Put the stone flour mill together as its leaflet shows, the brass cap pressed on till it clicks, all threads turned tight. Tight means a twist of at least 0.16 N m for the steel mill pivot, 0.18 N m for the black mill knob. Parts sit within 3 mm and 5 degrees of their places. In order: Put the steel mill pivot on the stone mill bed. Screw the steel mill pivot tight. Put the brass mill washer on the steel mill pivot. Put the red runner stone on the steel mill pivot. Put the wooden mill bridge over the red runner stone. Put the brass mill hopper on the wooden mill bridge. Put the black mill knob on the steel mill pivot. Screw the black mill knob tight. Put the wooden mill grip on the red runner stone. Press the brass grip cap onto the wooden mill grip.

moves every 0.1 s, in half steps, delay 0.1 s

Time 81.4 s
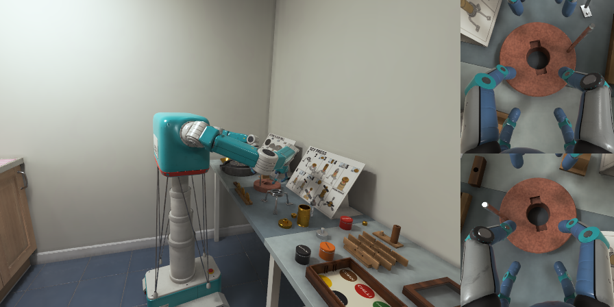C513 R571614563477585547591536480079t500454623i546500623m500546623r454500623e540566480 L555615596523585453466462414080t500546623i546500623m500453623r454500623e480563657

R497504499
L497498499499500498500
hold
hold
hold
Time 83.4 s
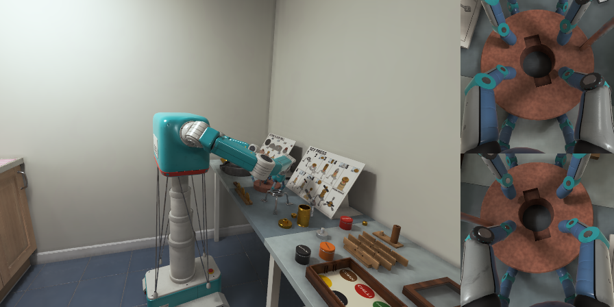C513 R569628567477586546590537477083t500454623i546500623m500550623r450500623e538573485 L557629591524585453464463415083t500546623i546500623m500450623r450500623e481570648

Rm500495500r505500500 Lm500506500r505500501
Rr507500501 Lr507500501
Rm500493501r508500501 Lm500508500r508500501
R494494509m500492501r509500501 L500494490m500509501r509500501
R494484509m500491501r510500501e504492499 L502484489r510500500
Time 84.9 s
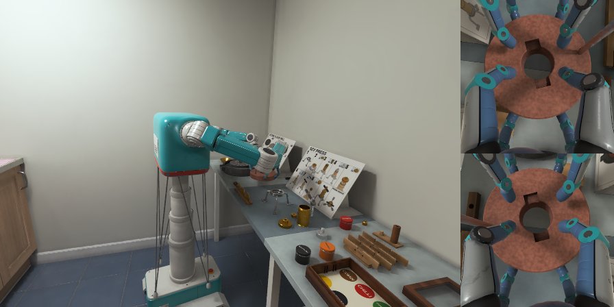C513 R562610581480586548588537470083t500454623i546500623m500550623r448500623e541566488 L552611604520585452457463417084t500547623i546500623m500449623r448500623e478562662

R457456578503508501500m500482498r521500498 L470454559497510499500m500519498r521500498
R455454579504508499500r522500497 L470454562499508498500m500520498
R455452579504508499500m500481498e506480559 L469456560498508497500r522500497
R457454578503508498500r523500497e505476560 L469456558496510498500m500521497r523500497
R457456578504508499500m500480498r524500497 L470454559497510499500m500522497r523500497
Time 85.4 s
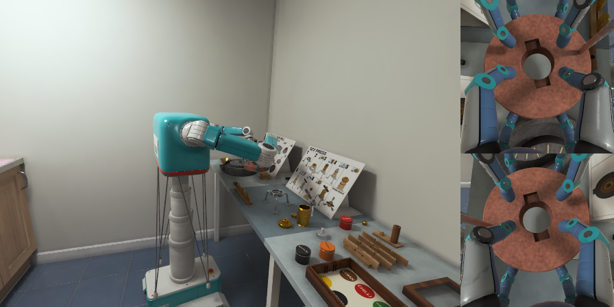C513 R552602599484586549585537464083t500454623i546500623m500550623r449500623e543563501 L543603624517585450452463421084t500547623i546500623m500449623r449500623e469559676

R457454578503508501500 L470454559497510499500r524500497
R457454578503508501500m500480497r525500496 L469456558498510497500m500523497
R457454578504508499500m500479497 L469456558498510497500m500524497r525500496
R455454579504508499500m500479497r526500496 L470454559499510498500
R457454578504510499500m500479497r527500496 L469456558497510499500m500525496r525500496
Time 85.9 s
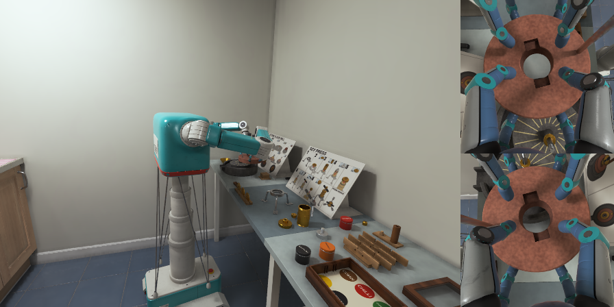C513 R543594618487586550582537457082t500454623i546500623m500549623r450500623e542559518 L535595643513585449446463425084t500547623i546500623m500450623r450500623e459555686

R455454579504510499500m500478497 L469456558496510498500m500526496r526500496
R455456579504508499500r528500495 L469458558496510498500
R455456579504508499500m500478497e471466574 L469460558499510498500m500527496
R455460579504510499500r529500495e465466573 L468464559499510498500r527500495
R455464579506510498500m500478497e459470572 L469466558497510499500m500528495
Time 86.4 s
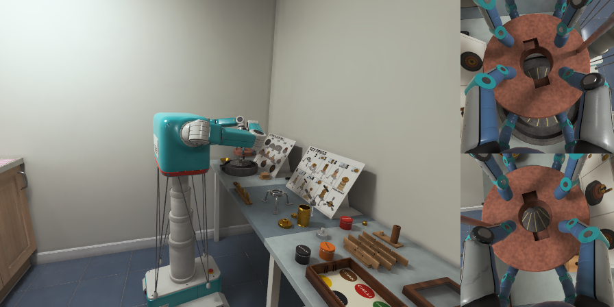C513 R533587637491586550579537451081t500454623i546500623m500548623r450500623e536552536 L527588662509585449440463429084t500547623i546500623m500450623r451500623e451550692

R458476573506508498500m500478497r530500495 L472478551496510498500m500529495r527500495
R466492560504506499500 L479494536496510498500
R477516538504506499500m500477497r530500495 L487520514497508499500m500530495r528500495
R488536518r531500495 L495538493
R494542509r531500494 L500544483499504498500m500531494
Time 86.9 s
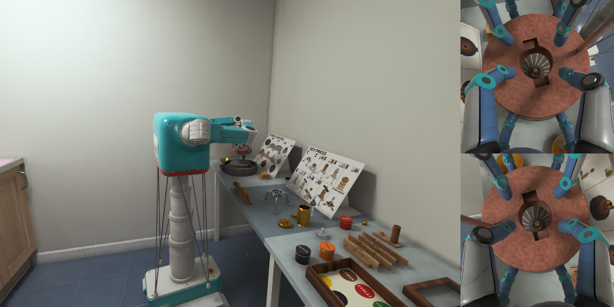C513 R525590650494586551576537446081t500453623i546500623m500548623r451500623e526549550 L521591676505585448436462433083t500547623i546500623m500450623r451500623e447549695

R494538509m500477496 L502540482r528500495
R491532508r532500494 L500534483m500532494
R491524508 L499526481r529500495
R493508507r532500494 L499508481m500533493r529500494
Rr532500494 L500494483
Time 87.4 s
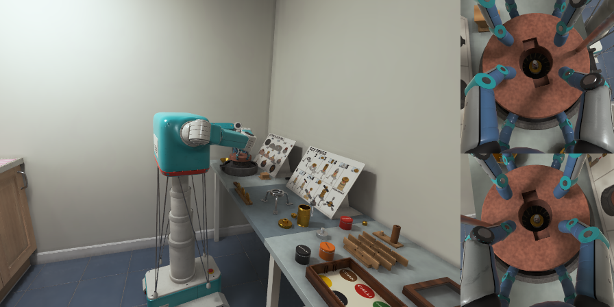C513 R526602650494586551576537446080t500453623i546500623m500547623r451500623e525557550 L521603676505585448436463433083t500547623i546500623m500450623r452500623e447555694

Rr533500494 Lm500534493
Rm500477496 Lr529500494
R494486509r532500493 L501488480m500534493
R497496509 L502498479m500535493
R497506509 L502510479r529500494
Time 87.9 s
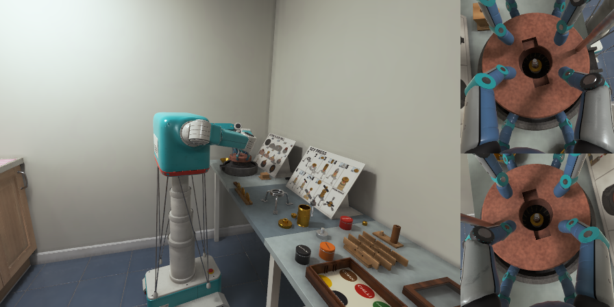C513 R526603650495586551576537446080t500453623i546500623m500547623r453500623e524558549 L521604676505586448436463432083t500547623i546500623m500450623r453500623e447556694

R497506509 L502510479m500536492
R494500509 L504504481
R492496510r532500493 L501500480m500537492r529500494
R492496510 L501500480
R492496510 L501500480
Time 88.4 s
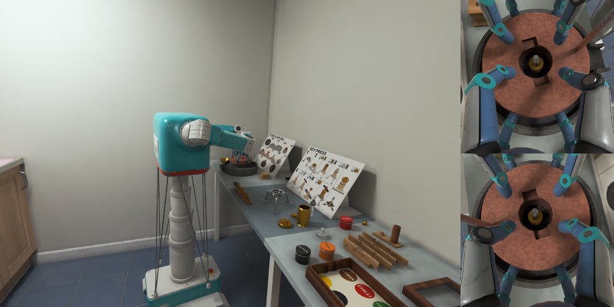C513 R526608649495586551576537446079t500453623i546500623m500546623r453500623e524560549 L522609676505586448436463432082t500547623i546500623m500451623r453500623e447558693

R494496512m500478496 L501500480m500537491
hold
hold
hold
R492488510t500492500i509500500m500487499r525500497 Lt500508500i509500500m500529495r520500498
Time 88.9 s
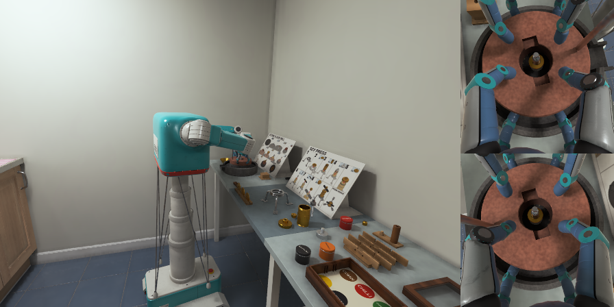C513 R526609649495586551576536446079t500453623i546500623m500546623r453500623e523561549 L522610676506586449436464432080t500547623i546500623m500453623r454500623e448559693

R493488507t500490500i510500500m500491500r521500498 L499492481t500510500i510500500m500526497r516500499
R493490505m500493501r519500499e504494499 L499492484m500524498r514500500
R494490502m500494501r518500499 L499494488m500523499r513500500
R496490498i502500500m500496501r516500500 L500494493i502500500m500521499r511500500
R498490494m500498501r513500500 L498494497m500519499r509500500
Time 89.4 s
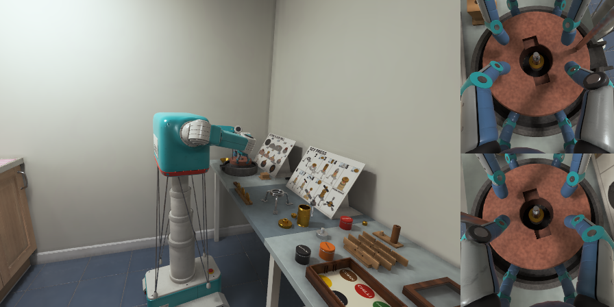C513 R526609649495586552576537447090t500444623i556500623m500547624r454500624e524560549 L522610676506585448436464433090t500556623i556500623m500453624r454500624e448559693

R499490488m500500501r510500500 L496492501m500516499r506500501
R499484484m500502500r507500499 L495486506m500513499r503500501
R500466483m500507499r504500499 L496466512m500508499r499500500
R502448482m500509499r500500499 L497446514m500505499r494500500
R500438486r491500500 L495436511m500499500r488500499
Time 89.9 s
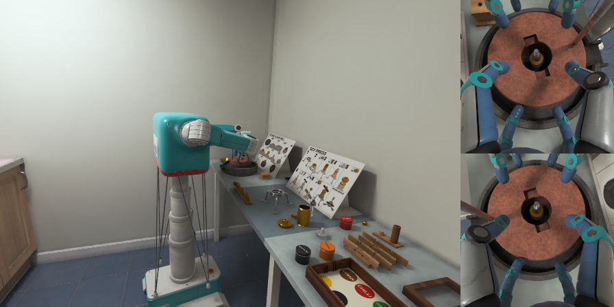C513 R526604645495585553576538447093t500444623i557500623m500550624r460500624e527560545 L522606679505585447435463434081t500557623i556500623m500462624r456500625e448557693

R499438491m500505499r486500500 L497438507m500485500r488500499
R499460496r486500499 L498458504m500482500
R499484498 Lm500485499
hold
Lm500496499
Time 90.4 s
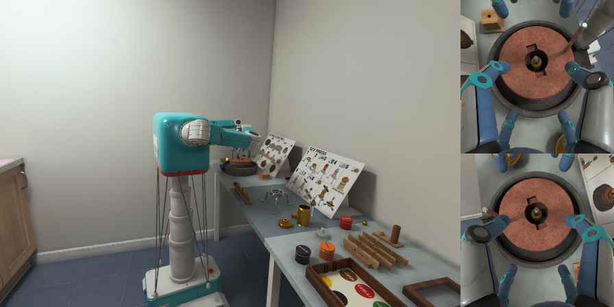C513 R526595644495585553576538447100t500444623i557500623m500557623r445500623e530555543 L521596680505585447435463434097t500557623i556500623m500446624r444500624e448552694

hold
hold
hold
L499496498
hold
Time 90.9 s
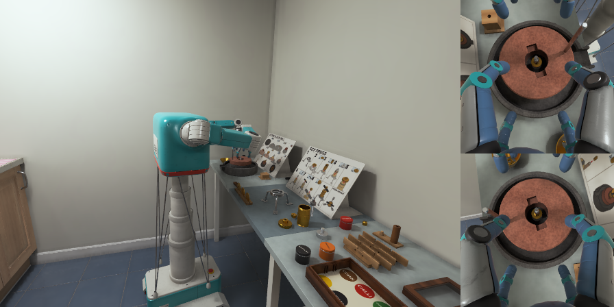C513 R526595644495585553576538447100t500444623i557500623m500557623r444500623e530555543 L521596680505585447435463434100t500556623i556500623m500443623r444500624e448552694

hold
R506496477497500499500t500510500i492500500m500492500r509500500 L497470492503488508500t500491500i491500500m500508500r507500500
R514496454492500498500t500514500i488500500m500488500r512500500 L498442482507474517500t500487500i488500500m500512500r511500500
R523496431489500498500i488500500m500488500r512500500e532494451 L495432455513460523500i488500500m500512500r511500500
R527498419487500499500t500505500i488500500m500488500r512500500e535492442 L492438428517448527500i488500500m500512500r511500500
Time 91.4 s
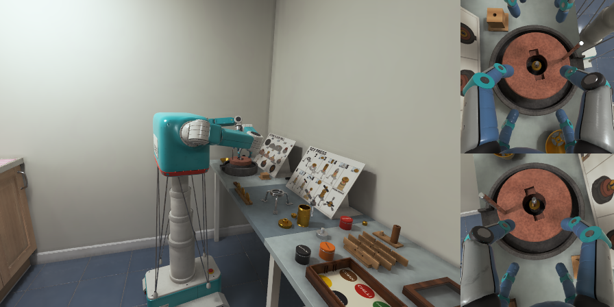C513 R528594637495587550576535445081t500454623i548500623m500549623r452500623e533555540 L521588678505587451448460425082t500547623i548500623m500451623r451500624e448549694

R528496413487500499500t500502500i488500500m500488500r512500500 L489458410515446529500t500497500i488500500m500512500r511500500
R528496413486500500500t500502500i488500500m500488500r512500500 L492480401514448524500t500497500i494500500m500510500r511500500
R530498414486500500500t500508500i488500500m500488500r512500500 L492498396513450523500t500492500i495500500m500505500r505500500
R529496415484500499500t500512500i495500500m500493500r505500500 L491506395512454518500t500495500i496500500m500503500r504500500
R528496413486500497500t500512500i494500500m500495500r505500500 L491510395511456516500t500495500m500502500
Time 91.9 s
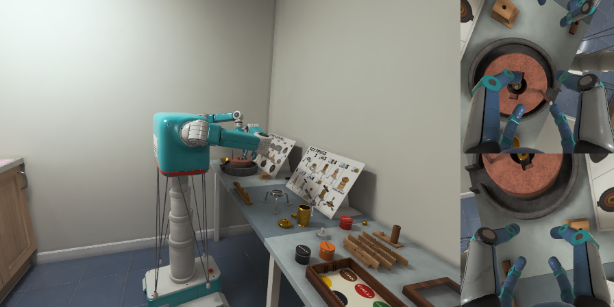C513 R537595614496592538576528441057t500462624i532500623m500532623r469500623e541554523 L520583653504594466498466406061t500539623i536500623m500465623r464500624e449542694

R528496413486500500500t500503499i495500499m500495499r505500499e516488435 L491512395512456514500t500497499i496500499m500504499r505500499
R529496412486500500500t500509496i481500494m500482494r518500494e514482439 L491516395512456514500t500491498i488500497m500513497r514500496
R529496415484500499500t500505499i495500499m500495499r505500499 L489516396511458512500t500497499i496500499m500504499r504500499
R528498413484500499500t500512497i487500495m500487495r512500495 L489516396511458512500t500500501i503500501m500497501r497500501
R528496413487500499500t500497501i505500502m500505502r495500502 L489516396512456511500
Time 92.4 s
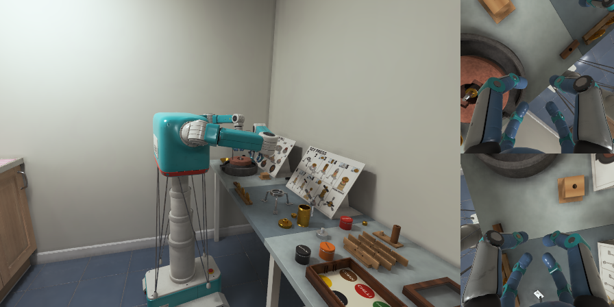C513 R545595590498597526576518438032t500475621i520500621m500520621r480500620e545551506 L518587625503598479539479410046t500532622i528500622m500472622r473500622e462540686

R528496413487500499500t500497502i508500503m500508503r492500503 L490522398513456508500r495500501
R528496413484500499500 L491530399512456506500
R529498415484500499500r495500502 L491540406512456506500
R529498415486500500500 L491550414513456505500
R529496415487500499500i501500500 L492564425512460504500
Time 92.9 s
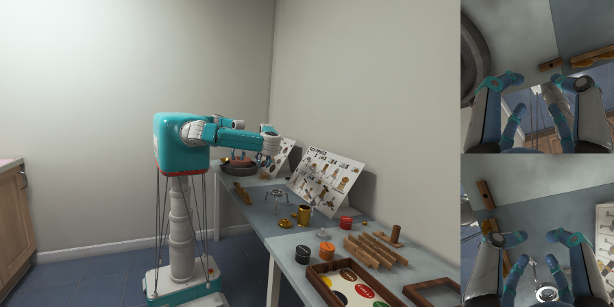C513 R554595566499599513577509436040t500473623i526500623m500526623r474500623e546548489 L516597598501600492573493432053t500534623i533500623m500467623r466500623e479541667

R527496416487500499500 L494578439509466503500
R524496423487500499500e490480454 L495584457507472500500
R522496434487500499500 L496578473504478499500
R516496450 L498562487503486501500
R509498464494500499500 L498542494503492501500
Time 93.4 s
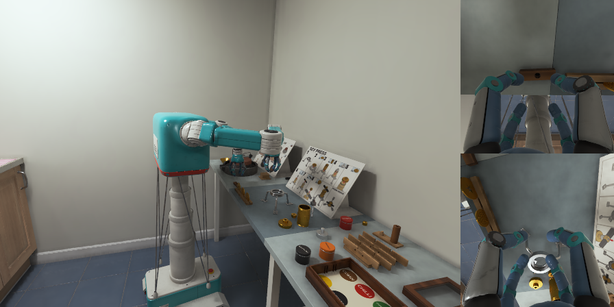C513 R561594546500600502577501436040t500473623i527500623m500527623r473500623e543543475 L515618586500600500589500453053t500534623i533500623m500467623r466500623e485551651

R505498482 L498520497
R499498496
hold
L498496501
hold
hold
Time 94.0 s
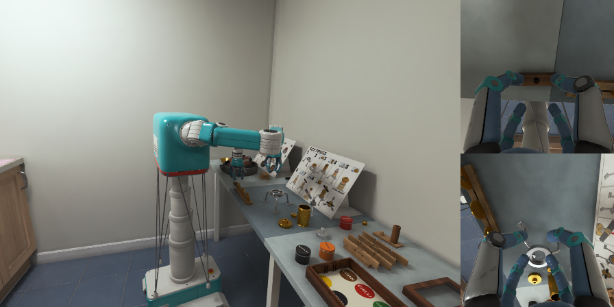C513 R563595542500600500577500436040t500473623i527500623m500527623r473500623e542543472 L515622585500600501590500455053t500534623i533500623m500467623r466500623e485555649

L498522501
L497546502500498500500
L496550501
L498540501t500495500i496500500m500505500r505500500
L499522498t500487500i488500500m500512500r512500500
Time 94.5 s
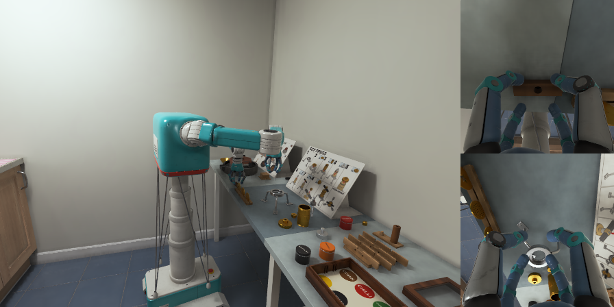C513 R563595542500600500577500436040t500473623i527500623m500527623r473500623e542543472 L515631586500600501590501456053t500533623i533500623m500467623r466500623e484559648

L499506498t500487500i488500500m500512500r512500500
Lt500494500i491500500r509500500
Lt500496498i494500498m500507498r507500498
L498498501t500492496i489500495m500511495r512500495
Lt500488494i484500492m500516492r517500492
